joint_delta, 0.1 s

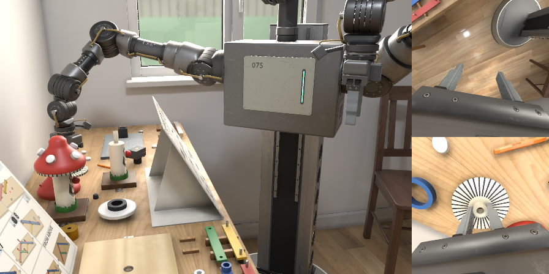R joints -27 109 -14 92 -47 15 103, 331 -682 23, 0 0 -100, 5 100 0, 29. L joints 147 36 -115 130 -69 41 -90, 380 240 314, 0 0 -100, -100 3 0, 72. Torso joints 627. Camera 1247 305 518, -86 -42 -30, -44 90 -1

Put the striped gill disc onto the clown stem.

R547514473515485510504472 L500501500501500500500500
